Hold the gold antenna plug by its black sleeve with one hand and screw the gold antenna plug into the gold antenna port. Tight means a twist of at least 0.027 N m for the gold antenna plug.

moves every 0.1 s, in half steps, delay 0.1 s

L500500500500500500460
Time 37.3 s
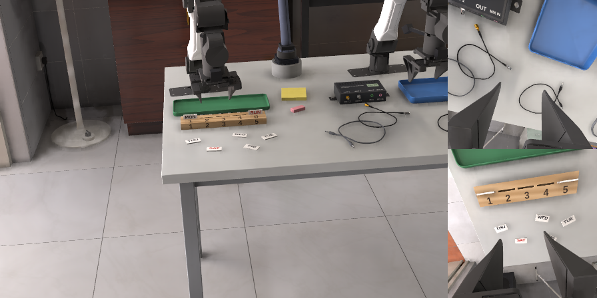C528 R486681662500600503599499516075 L632682686499600501599501516073

L489500505502494501460
L469500512504486501464
L445506522508476503500
L419510530512468504500
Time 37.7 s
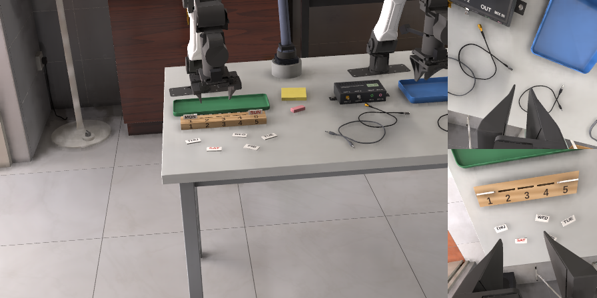C528 R486681662500600503599499516075 L626683688498600504597501525026

L406520533514462505500
L401532534514460505500
L404546534512460504500
L411558534512462504500
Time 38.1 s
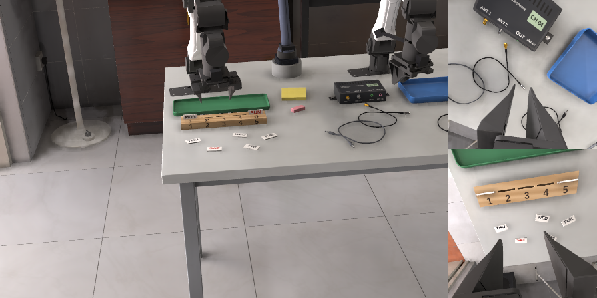C528 R486681662500600503599499516075 L609689693493599511588501547026

L426564527509468504500
L446562520506478502500
L467544511503488502500
L484524505502494501500
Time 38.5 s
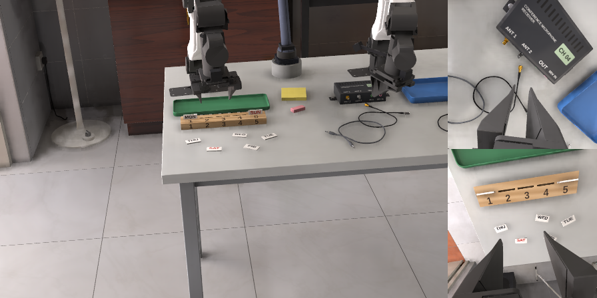C528 R486681662500600503599499516075 L601698696491599514582500557026

hold
hold
L496506505502500501493
L495512504
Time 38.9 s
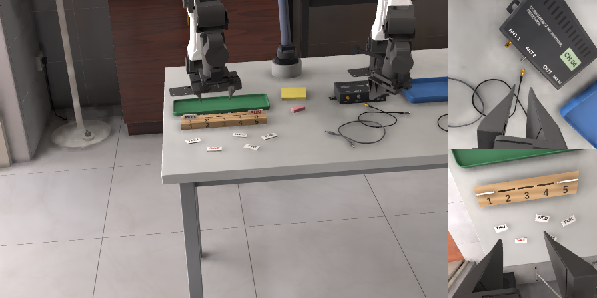C528 R486681662500600503599499516075 L601699697490599514582500558020

L490516503502498501500
L492520501
L494522501500498500500
L497528500
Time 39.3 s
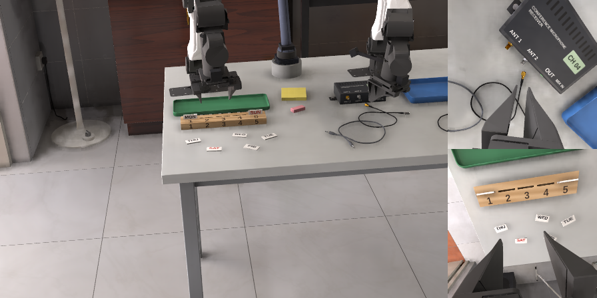C528 R486681662500600503599499516075 L600702697490599514581500559019

L497530500
L497534500
L499532502
L499524502
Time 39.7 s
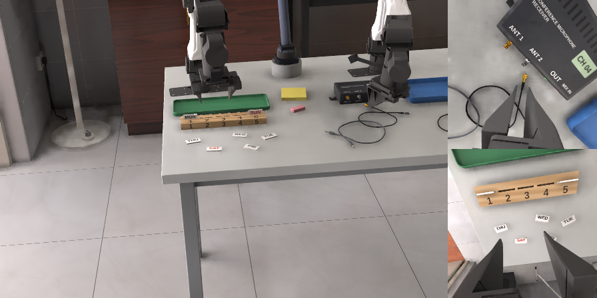C528 R486681662500600503599499516075 L600707697490599514581500559019

hold
hold
L498510503502500501481
hold
L498512503
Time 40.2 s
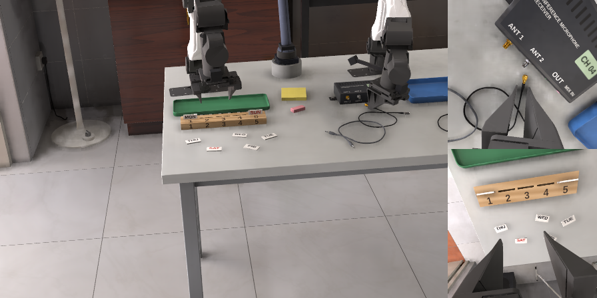C528 R486681662500600503599499516075 L599707696489599513581501559004

hold
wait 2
L499494502
L500478500
L501464491
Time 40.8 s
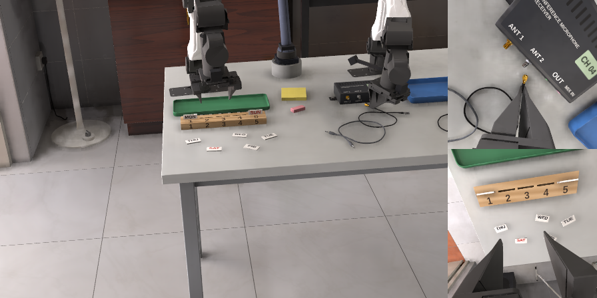C528 R486681662500600503599499516075 L600705697490598515581499559003

L500456483
L499464482497500500500
hold
hold
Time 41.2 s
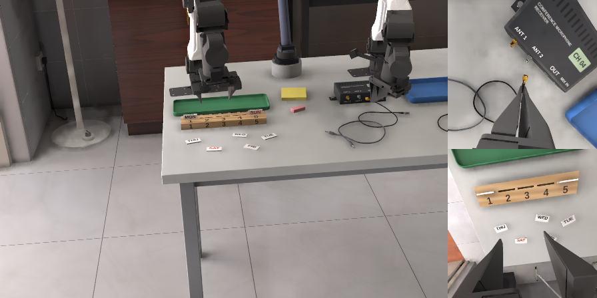C528 R486681662500600503599499516075 L600700695490598514581500559003

hold
R524500508504500495471 L497494498496504509500
R550500517507500488500 L492492497493508520500
R576500525511500481500 L486492495489514529500
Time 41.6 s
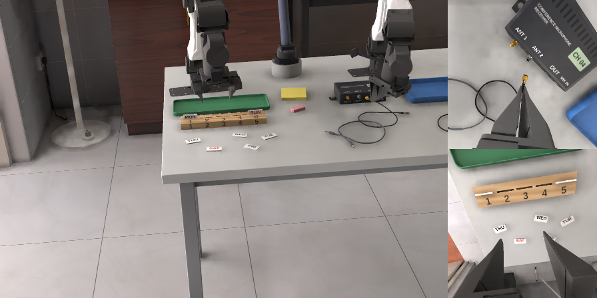C528 R489680664503600504599496516051 L599700694485598513582505557003

R595502532515498476500 L482494494486518537500
R615504542517498473500 L478496493484520543500
R631504551517498470500 L473498493482522549500
R645504559519500467500 L469498492479524552500
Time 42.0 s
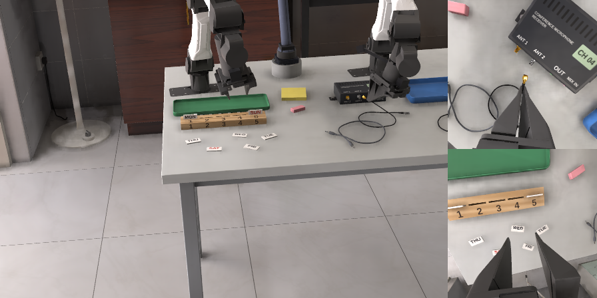C528 R508681670519598512597480516046 L596700693464593508584529546003

R654506560522500467500 L466498492480526555500
R663508562522498467500 L466500492479526556500
R666514564522498467500 L468502496482526556500
R665522566522498467500 L470504498482526556500
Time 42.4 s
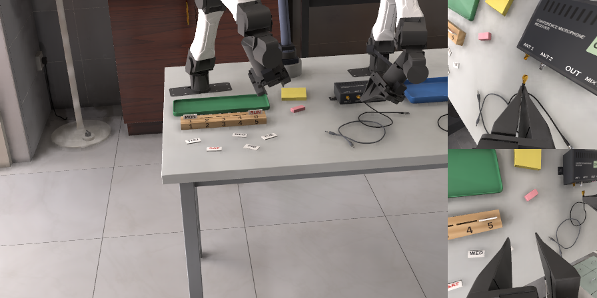C528 R539682681540588525589456513046 L589699692433574505573563526003

R657526563521498468500 L470504498481526553500
R647528560520498470500 L474504496482522549500
R640530560518498471500 L476504495483520544500
R623536555518498476500 L482504497485518538500
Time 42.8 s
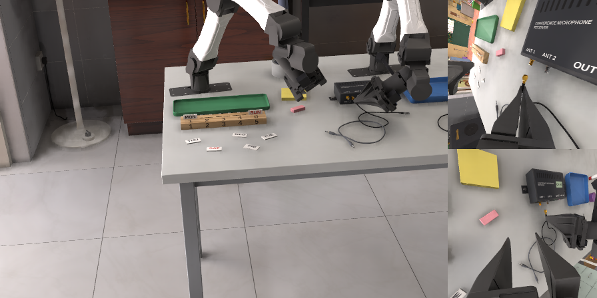C528 R564686691555576534579439508046 L584700692416554509554583509003

R607542551514498481500 L487504501488514533500
R584546541511498488500 L494502501492508521500
R564544534 L497502500496504512500
R538534523504500498500 L498500499
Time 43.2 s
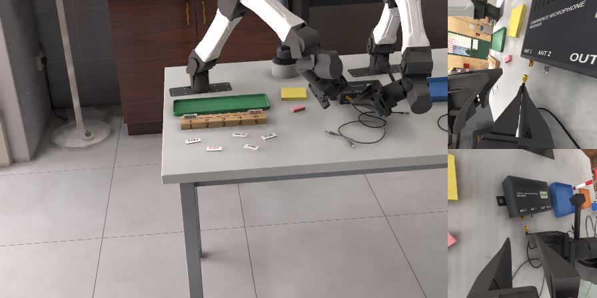C528 R578693696560570537574433505046 L583700692411544512545589503003

R517520515
hold
hold
L499502504499496502500
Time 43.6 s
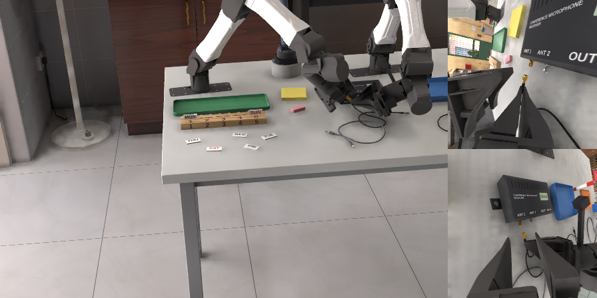C528 R580694698561570538574433505046 L583700692411544512544590502003

L500504510496494502500
L501504518494492501500
L501502518493492500500
hold
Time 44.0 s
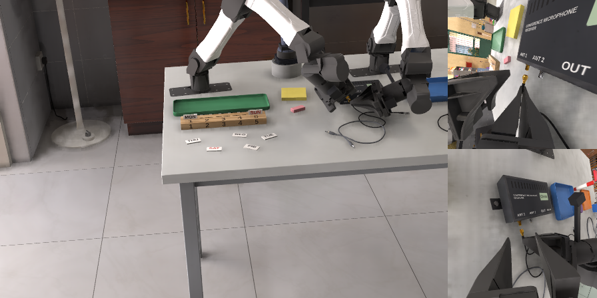C528 R580694698561570538574433505046 L583701695411544507544590502003

hold
L499496502
hold
hold
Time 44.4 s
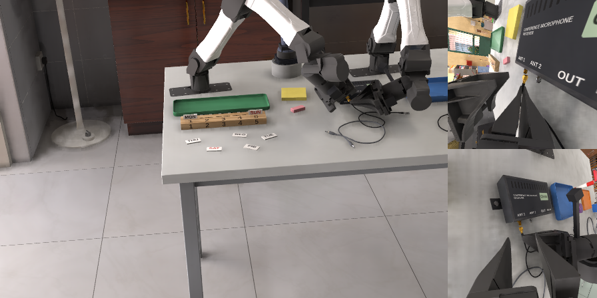C528 R580694698561570538574433505046 L583702695411544506545589501003

L499496502
L496496505
L497496508502500501500
L497496508
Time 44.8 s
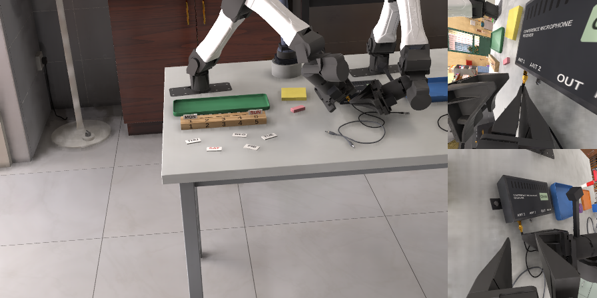C528 R580694698561570538574433505046 L583702696411544506545589501003

L497494508
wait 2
L494494508503502502500
hold
L494492508
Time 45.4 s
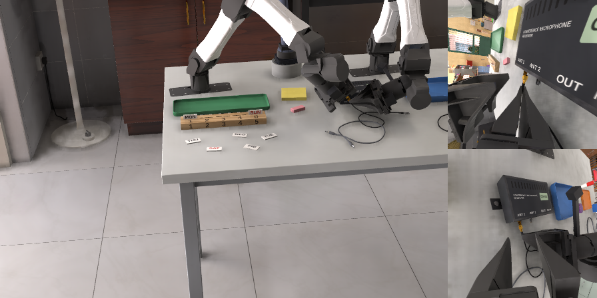C528 R580694698561570538574433505046 L583701696411544506544590500003

hold
hold
L493492510
L491490509502502501500
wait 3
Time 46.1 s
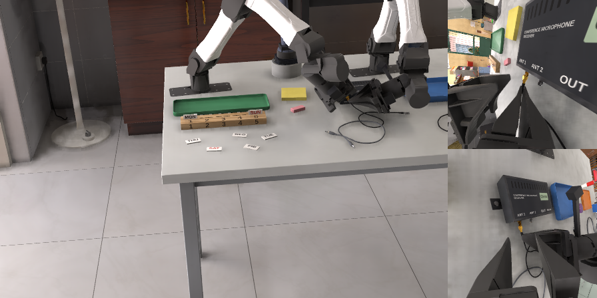C528 R580694698561570538574433505046 L582701696411544506544590499003

L496494509
hold
L499498512506500502500
L502502511509498501500
L501502513
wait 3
L502502514
L502504514510498503500
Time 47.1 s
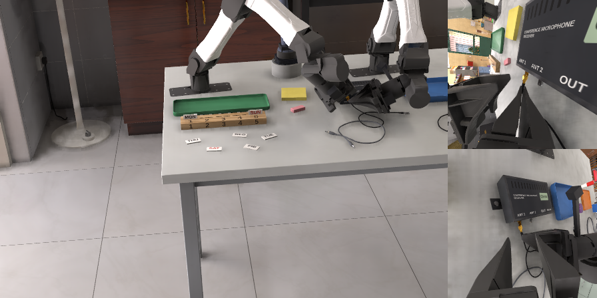C528 R580694698561570538574433505046 L583701696411544505544590499003

hold
hold
L501502513508500499500
L502504514
hold
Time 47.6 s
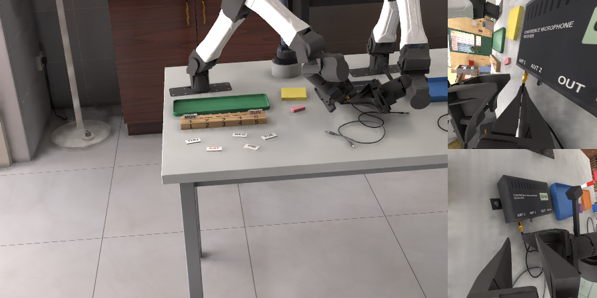C528 R580694698561570538574433505046 L583701696410544505544590500003

L499504514510500500500
hold
hold
L501504508
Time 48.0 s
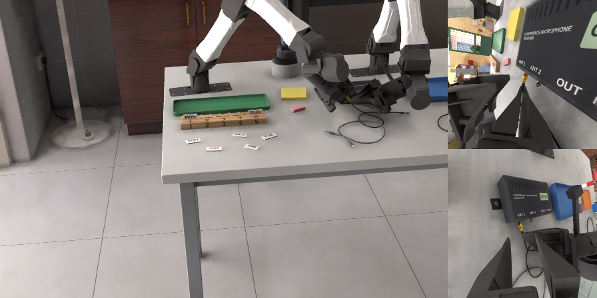C528 R580694698561570538574433505046 L583701697410543506543590502003

hold
R500506503500500500488
R501506506493508500500
R499506509483516500500
R499504514472524497500
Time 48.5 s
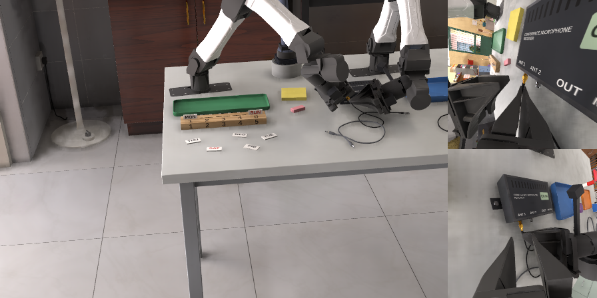C528 R580695698561571535574433505034 L583701697410543506543590502003

R503500517465528497500
R507502518464528496500
R509506514466526495500
R509510509477518498500
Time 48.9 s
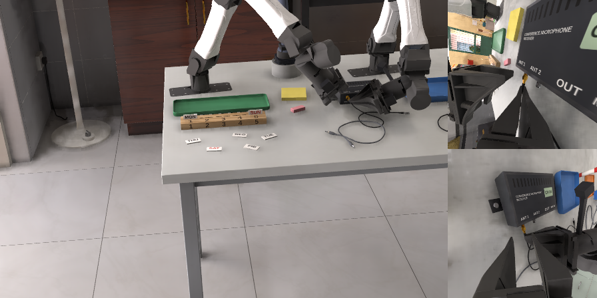C528 R580696701566574510574433506034 L583701697410543506543590502003

R506510505486512499500
hold
hold
hold
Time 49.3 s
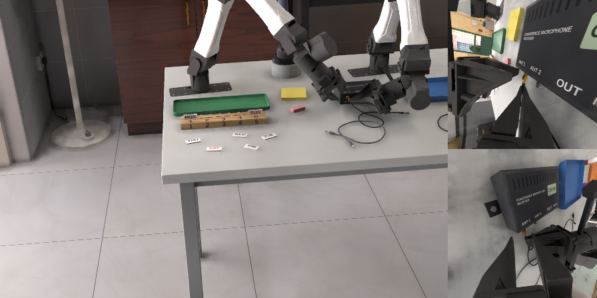C528 R581698702566575500575434507034 L583701697410543506543590502003

hold
R509500501498500499486
R516506502
R522512501500500500500
R523518499
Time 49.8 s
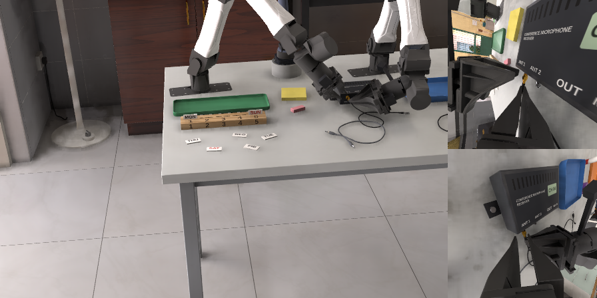C528 R583699702566575500575434507020 L583701697410543506543590502003

R520518497
R516514499
R512508497
hold
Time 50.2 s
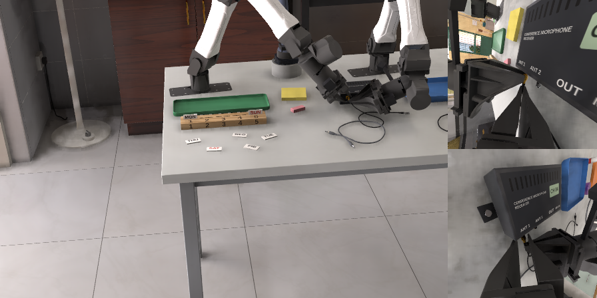C528 R585702702566575500575434507020 L583701697410543506543590502003

hold
hold
R506502499498502499488
hold
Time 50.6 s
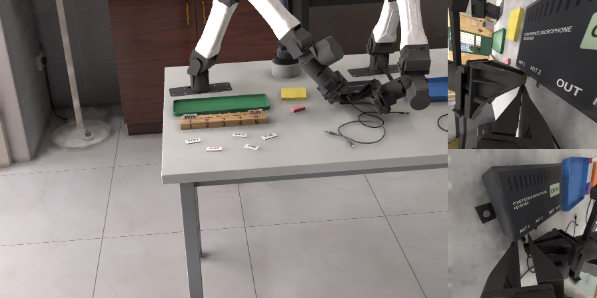C528 R586702702566575499575434507008 L583701697410543506543590502003

hold
R503502500500500500497
hold
hold
hold
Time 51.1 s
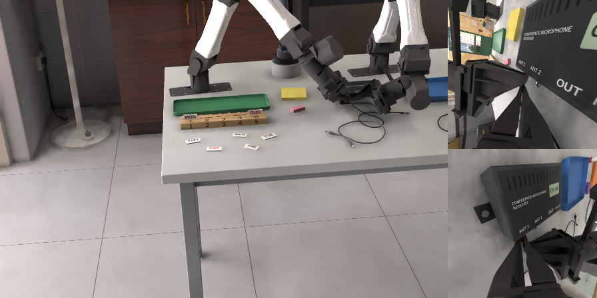C528 R586702702566575499575434507008 L583701697410543506543590502003

hold
R503502500499500522500
R500504500497500545500
R498504499494502562500
R498502499494502562500
R500502500495502544500
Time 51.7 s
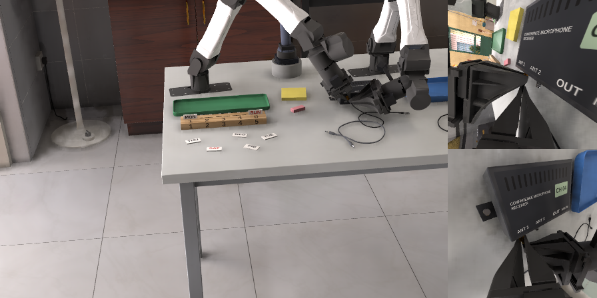C528 R585702702540591498591460508007 L583701697410543506544590502003

hold
R503502500
hold
R504502501500502503520
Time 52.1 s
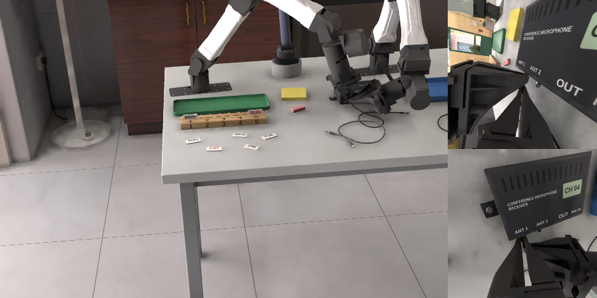C528 R585702702532595497594468509007 L583701697410543506544590502003

hold
hold
R507502498498500499500
R508502499499500492500
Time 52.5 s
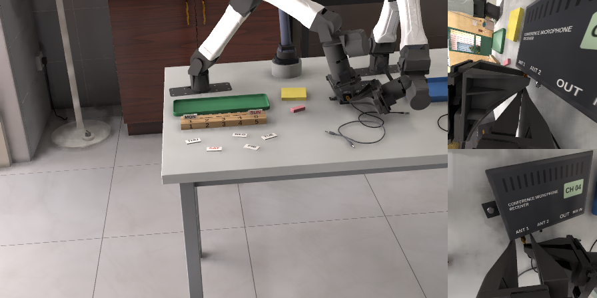C528 R584702702530595497595470508027 L583701697410543506544590502003

R510504497502500464500
R513504499505500432500
R508502499507500409500
R504498498507500401496
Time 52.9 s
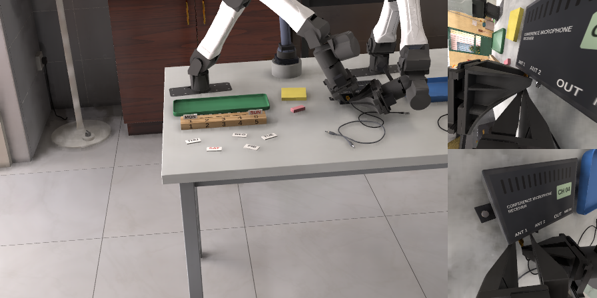C528 R587703702565576500576435506027 L583701697410543506543590502003

R498494499506500400500
R493490500507498409500
R490488503504498436500
R492492504502498467484
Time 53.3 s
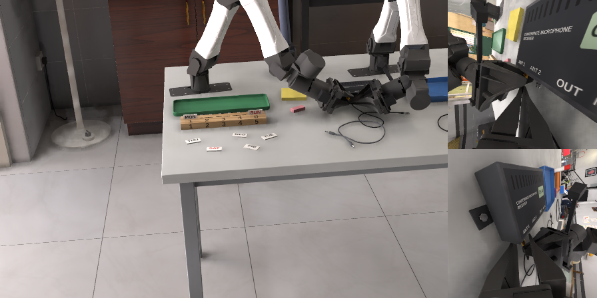C528 R587702701592539502539408504023 L583701697410543506543590502003

hold
R496498505
R496498505501498498497
hold
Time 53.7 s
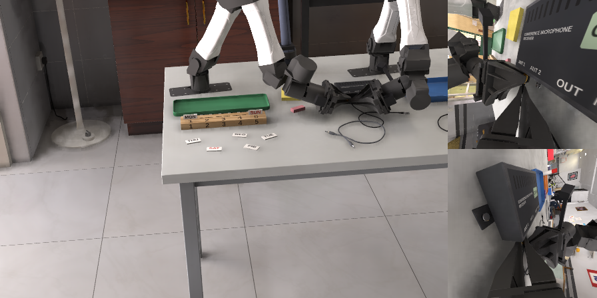C528 R587701701594535501535406504007 L583701697410543506543590502003

hold
R498502503501498523500
R498502503497498548500
R496504499497500569500
R496504499495502575500
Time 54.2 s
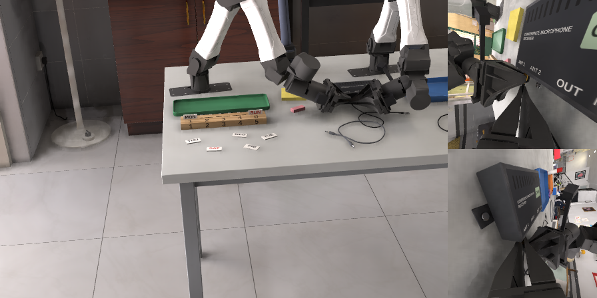C528 R586702702584554502554416506007 L583701697410543506544590502003

R497504498493502577500
R497502498491504577500
R497502498491504577500
R498500496490504572500
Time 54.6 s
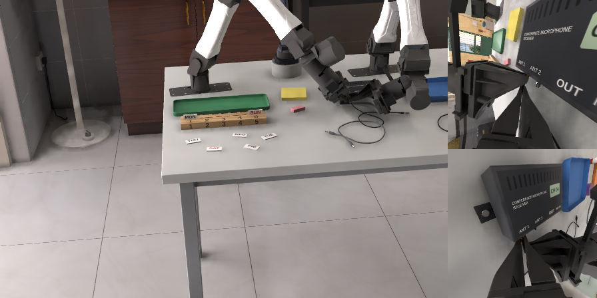C528 R585702702551586500586449508007 L583701697410543506544590502003

R498500496493502550500
hold
R502500497497502508500
hold
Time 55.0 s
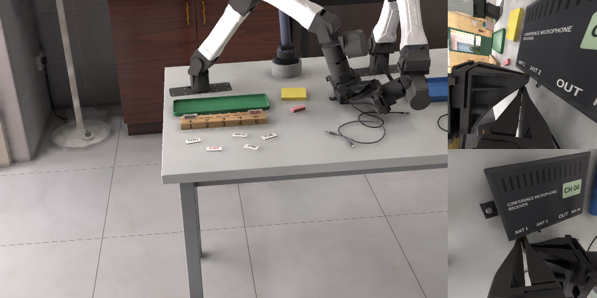C528 R585702702532595497595469508007 L583701697410543506543590502003

R502502497
hold
R502502497499500502521
hold
hold
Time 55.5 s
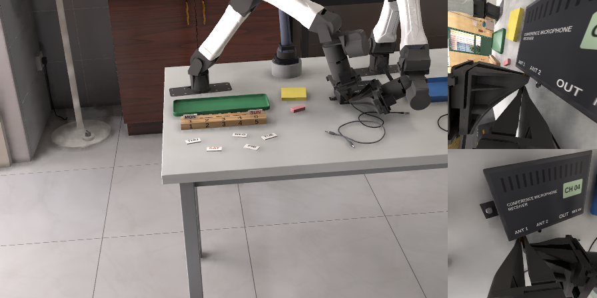C528 R584702702530595497595470508028 L583701697410543506543590502003

hold
R509502494498500493500
R511502495502500464500
R513502499503500431500
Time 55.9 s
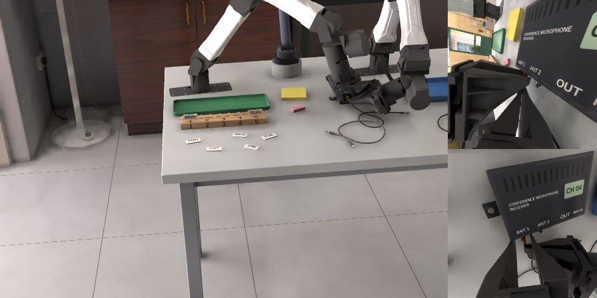C528 R585702702540591498591460508028 L583701697410543506543590502003

R510502500506500408500
R504496501507500399496
R500492500507500399500
R493490502506498408500
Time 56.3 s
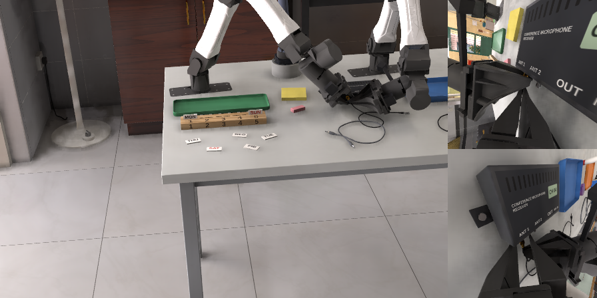C528 R587703701581559500559419505024 L583701697410543506543590502003

R491488506504498436500
R492490507502496467483
hold
hold
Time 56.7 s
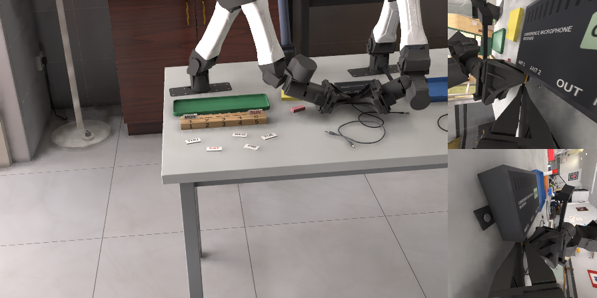C528 R586701702594535501535406504007 L583701697410543506543590502003

hold
R498500503502498501500
R499502502501500523500
R499504502497500548500
R497504498495502568500
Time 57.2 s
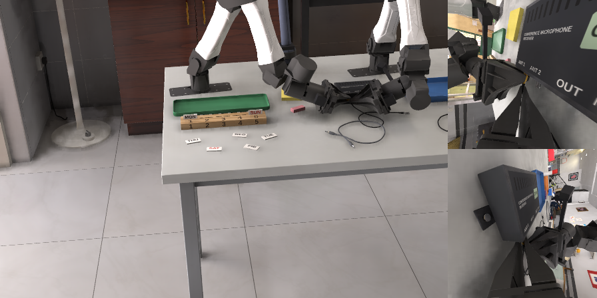C528 R586701702589545502545411505007 L583701697410543506543590502003

R497504498495502575500
R497504498492502579500
R497504498491504577500
R498502496489502576500
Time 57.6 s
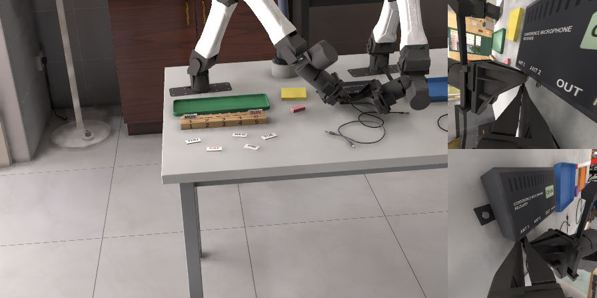C528 R586702702560580501579440507007 L583701697410543506543590502003

R498502496491502570500
R498502496492502549500
R501502496494502525520
hold
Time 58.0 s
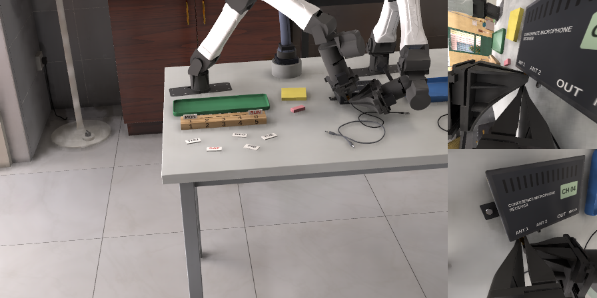C528 R585702702533594498594467508010 L583701697410543506543590502003

hold
hold
R504504498499500494500
R507504498502500467500
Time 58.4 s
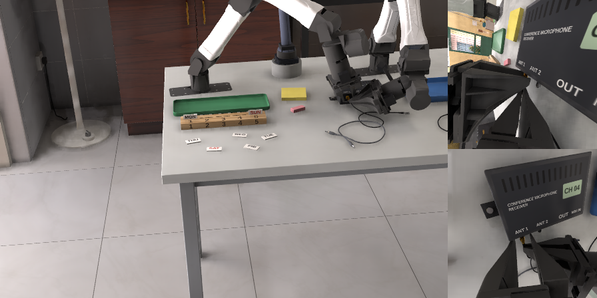C528 R585701702532595497594468508027 L583701697410543506543590502003

R509504501506500435500
R504502501508500411500
R502496501507500401496
R499492502506500400500
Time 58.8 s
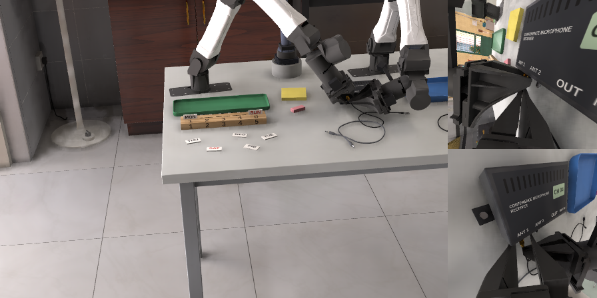C528 R587703702576565500565424505023 L583701697410543506543590502003

R495488504506498408500
R492486504504496436500
R494490505503496465484
hold
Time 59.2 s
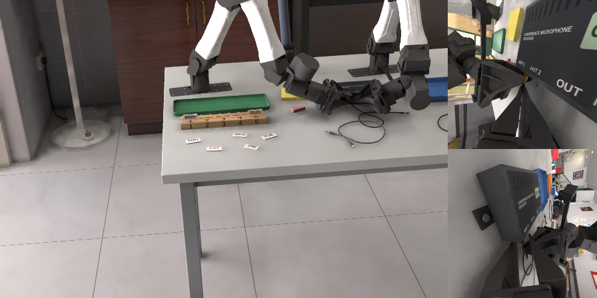C528 R586701702594535501535406504008 L583701697410543506543590502003

hold
R498498503501498498500
R498500503500498503497
R499502502500498524500
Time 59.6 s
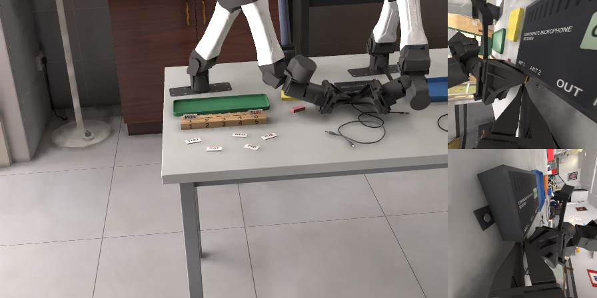C528 R586701702594535501535406504007 L583701697410543506543590502003

R498502499497500548500
R497504498496502566500
R497504498493502574500
R497504498492502576500
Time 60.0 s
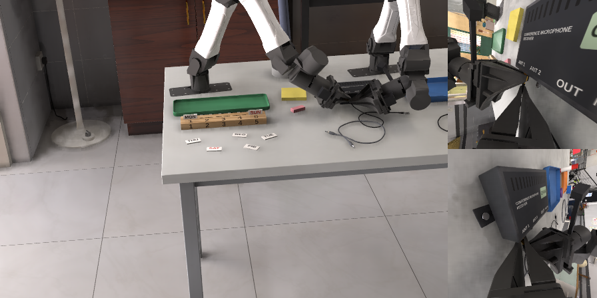C528 R586702702578563502563422506007 L583701697410543506543590502003

R498502499491504577500
R500502497491504577500
R500502497490502572500
R500502497492502549500
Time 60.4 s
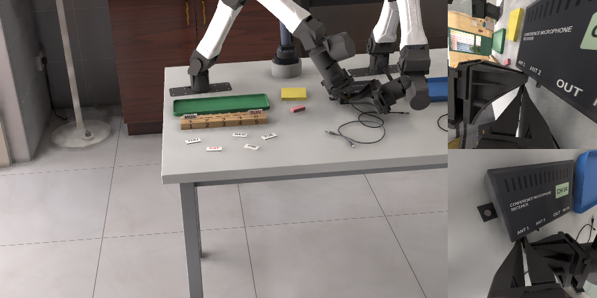C528 R585702702537593498593463508007 L583701697410543506543590502003

R502502497494502525500
hold
hold
hold
